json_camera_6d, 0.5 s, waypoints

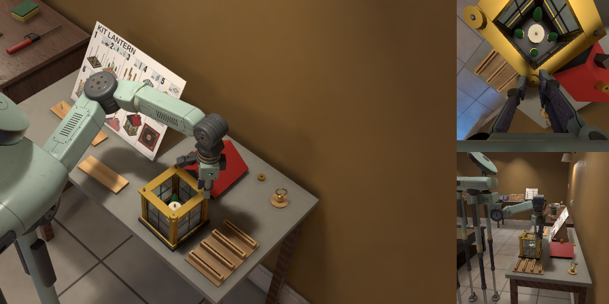R -64 105 1668, -8 65 76, -11 -76 64, 22. Base. Camera 1504, 8 -65 -75
{"arm": {"position": [-0.064, 0.105, 1.668], "rotation": [-0.991, 0.032, -0.132, -0.110, -0.759, 0.642], "gripper": 0.022}, "base": [0.000, 0.000, 0.000]}

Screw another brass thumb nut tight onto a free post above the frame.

{"arm": {"position": [-0.065, 0.105, 1.668], "rotation": [-0.992, 0.025, -0.127, -0.102, -0.759, 0.643], "gripper": 0.034}, "base": [0.000, 0.000, 0.000]}
